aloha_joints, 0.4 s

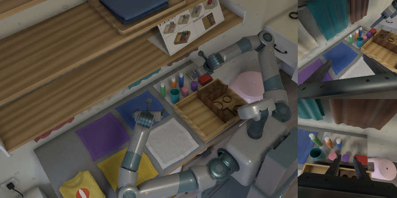R joints 116 41 -90 123 -95 93 -91, 583 -177 151, 51 -6 -86, -12 -99 0, 49. L joints 105 69 -67 126 -77 72 -161, 532 244 230, 51 -50 -70, -70 -71 0, 128. Torso joints 549. Base. Camera -301 830 1588, 52 -36 -78, -65 -75 -8
[1.841, 1.201, -1.167, 2.192, -1.338, 1.264, -2.808, 1.00, 2.025, 0.708, -1.566, 2.152, -1.655, 1.621, -1.596, 0.39, 0.549, 0.000, 0.000, 0.000]

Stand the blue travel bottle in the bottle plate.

[1.841, 1.201, -1.167, 2.193, -1.337, 1.264, -2.809, 1.00, 1.996, 0.606, -1.585, 2.041, -1.786, 1.593, -1.606, 0.32, 0.549, 0.000, 0.000, 0.000]
